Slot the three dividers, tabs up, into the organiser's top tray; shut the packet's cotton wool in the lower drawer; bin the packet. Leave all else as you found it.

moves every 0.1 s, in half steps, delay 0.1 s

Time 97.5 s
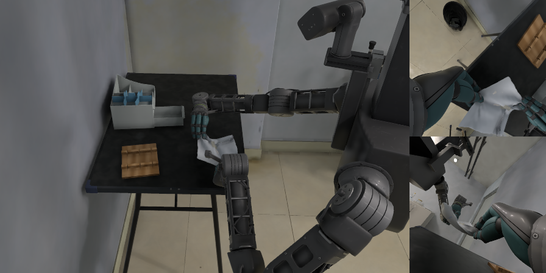C538 R499720534497550413492414450000t514546624i524555627m503555628r487547621e575694552 L517719492507525597523405522000t518456625i523445627m503455625r487453622e535718370

Rt504525488m502486493
Rt504524488i497477490
Rm501486493
Rt504523489
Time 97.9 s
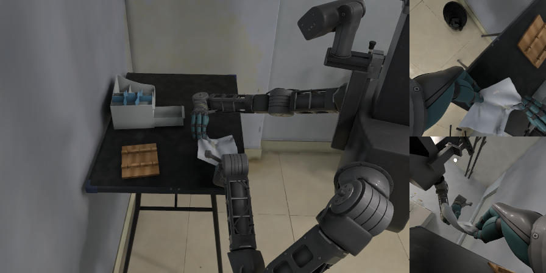C538 R499720534497550413492414450000t514547624i522557627m505556628r487547621e575694552 L517719492507525597523405522000t518456625i523445627m503455625r487453622e535718370

hold
Ri497477491
hold
hold
hold
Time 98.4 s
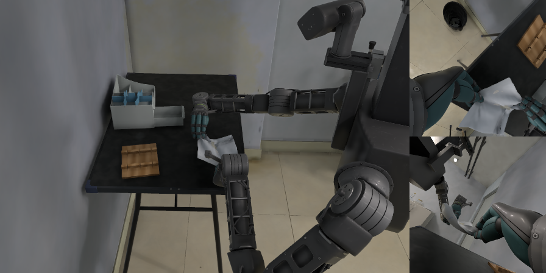C538 R499720534497550413492414450000t513547624i520557627m503556628r487547621e575694552 L517719492507525597523405522000t518456625i523445627m503455625r487453622e535718370

hold
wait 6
R497494521
R497494523500506500500
R496492525
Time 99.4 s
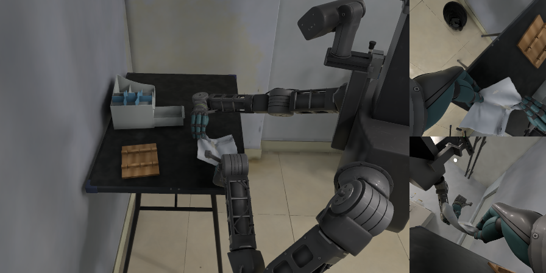C538 R499720534497550413492414450000t513547624i519558627m503556628r487547621e574694552 L517719492507524597523405522000t518456625i523445627m503455625r487453622e535718370

R496494529500508500500
R496494527 Lm502510493
R498494529500508500500i500475490
hold
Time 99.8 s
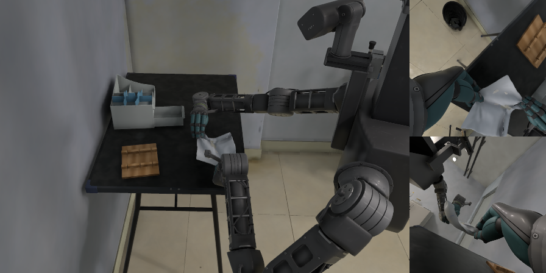C538 R498720535495550413491413451000t513547624i519558628m504556629r487547621e574694552 L516719493507524597523405522000t518455625i523444627m505461622r487453622e535718370

R498494527
hold
hold
Lm501505497
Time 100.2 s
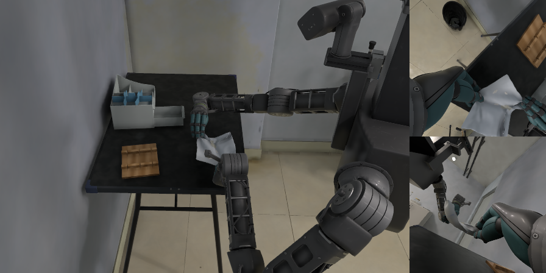C538 R498720535495550413491413451000t514548624i521559628m504557629r487547621e574694551 L516719493507524597523405522000t518455625i523444627m505461621r487453622e535718370

hold
hold
hold
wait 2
Rt506533480i497467485m501481489 L509504477
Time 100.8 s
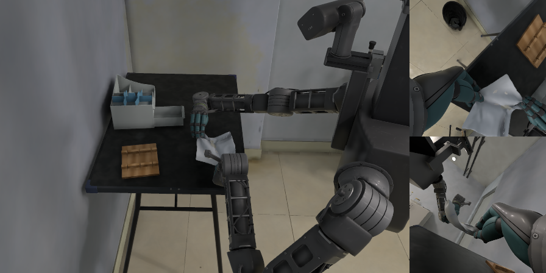C538 R498720535495550413491413451000t514548624i521559628m504557629r487547621e574694551 L516719493507524597523405522000t519455625i523444627m505462621r487453622e535718370

Rt507538475i497464483m501479488 L510504474
Rt507539474i496463482m500478488 L510504472
R499492524 L512504470
Rm499478487 L512504470
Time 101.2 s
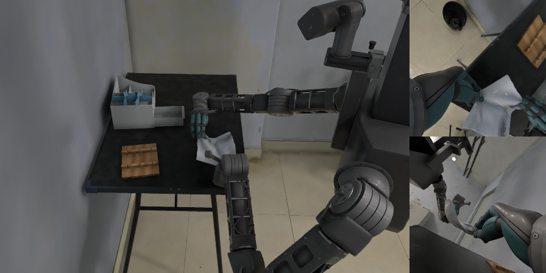C538 R498720535495550413491413451000t515548623i523559628m506558629r487547621e574694551 L517719492507524597523405522000t519455625i523444627m505462621r487453622e535718370

L512504470
L512504472
hold
hold
